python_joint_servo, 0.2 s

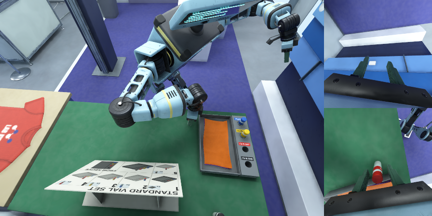R joints 135 71 -99 136 95 -89 34, 371 -292 59, 0 0 -100, -50 87 0, 52. L joints 143 68 -100 110 -103 81 -122, 563 393 148, 46 12 -88, -26 97 0, 52. Torso joints 330. Base. Camera 553 -662 760, -41 38 -83, 72 69 -4
right.servo_j([2.362, 1.235, -1.729, 2.368, 1.663, -1.559, 0.601])
right.gripper.move(0.052)
left.servo_j([2.497, 1.188, -1.739, 1.922, -1.803, 1.406, -2.134])
left.gripper.move(0.052)
torso.move(0.330)
base.move(0.000, 0.000, 0.000)

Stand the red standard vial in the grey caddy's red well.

right.gripper.move(0.019)
